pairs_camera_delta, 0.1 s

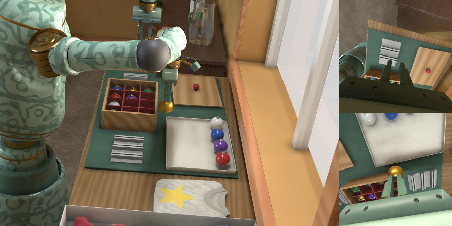R -7 -53 1764, -8 86 51, 1 51 -86, 10. L -97 -304 2084, -9 86 51, 100 8 5, 20. Base. Camera 1768, 9 -86 -51

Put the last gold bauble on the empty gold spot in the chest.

R: position x=-33 y=-25 z=+38 rotation rx=+0.3 ry=-0.1 rz=+0.2 grip=-2 | L: position x=+0 y=+0 z=+0 | base forward=+0 left=+0 turn_left=+0.0
